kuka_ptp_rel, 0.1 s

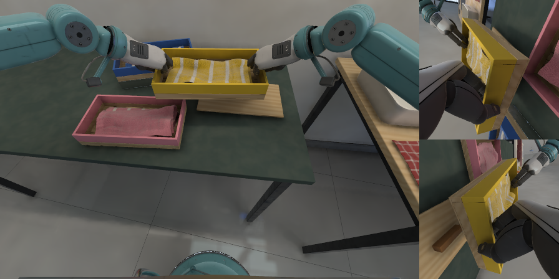R joints 83 43 -63 93 81 -53 -60, 651 -150 159, 64 0 -77, -1 100 -1, 1, tips 15 38 124, 20 54 126, 4 54 125. L joints 108 46 -98 94 96 -33 -57, 651 147 160, 64 0 -77, 0 100 0, 1, tips 14 -37 124, 18 -53 125, 5 -54 126. Torso joints 206. Base. Head 0 55. Camera 185 0 468, 57 0 -82, 0 -100 0

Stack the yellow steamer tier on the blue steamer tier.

R: PTP_REL {A1 0.01, A2 -0.04, A3 -0.01, A4 -0.07, A5 0.00, A6 0.00, A7 -0.03}
R: GRIP(0.0)
L: PTP_REL {A1 -0.04, A2 -0.02, A3 0.02, A4 -0.07, A5 0.06, A6 0.00, A7 -0.09}
L: GRIP(0.0)
SET_base({forward 1.9, left 0.5, turn_left 0.09})
